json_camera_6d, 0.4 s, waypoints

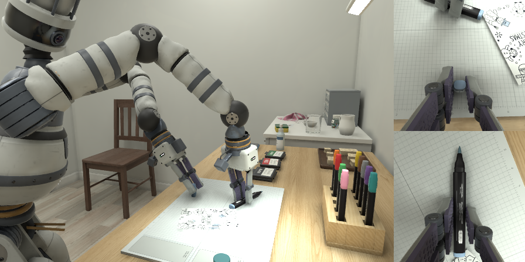R 129 175 733, 16 93 32, 68 13 -72, 16. L -13 159 779, 55 83 -8, -39 18 -90, 15. Camera 339, -2 -98 -19
{"right": {"position": [0.129, 0.175, 0.733], "rotation": [0.712, -0.338, 0.615, 0.683, 0.132, -0.718], "gripper": 0.016}, "left": {"position": [-0.013, 0.159, 0.779], "rotation": [0.735, -0.531, -0.422, -0.391, 0.178, -0.903], "gripper": 0.015}}

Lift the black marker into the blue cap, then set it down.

{"right": {"position": [0.129, 0.172, 0.731], "rotation": [0.711, -0.340, 0.616, 0.683, 0.125, -0.719], "gripper": 0.000}, "left": {"position": [-0.014, 0.150, 0.780], "rotation": [0.739, -0.532, -0.413, -0.379, 0.178, -0.908], "gripper": 0.000}}
